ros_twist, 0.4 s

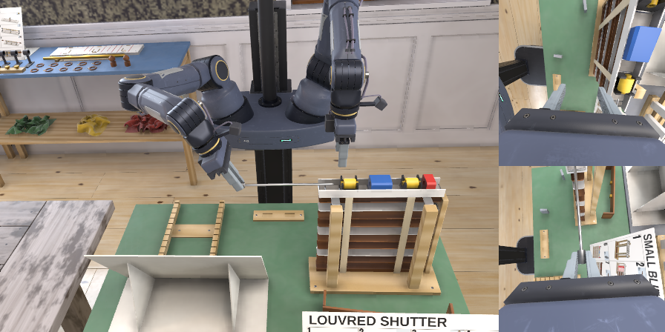R 589 -59 329, 0 47 -88, 100 0 0, 15. L 500 206 350, 1 -1 -100, 100 0 1, 62. Base. Camera 1456 75 1019, -80 -9 -59, -7 100 -7

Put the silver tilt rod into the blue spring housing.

right_twist: {linear: {x: 0.000, y: 0.000, z: 0.000}, angular: {x: 0.00, y: 0.00, z: 0.00}}
right_gripper: {position: 0.000}
left_twist: {linear: {x: -0.060, y: -0.005, z: -0.010}, angular: {x: 0.00, y: 0.00, z: 0.00}}
left_gripper: {position: 0.062}
cmd_vel: {linear: {x: 0.000, y: 0.000}, angular: {z: 0.000}}
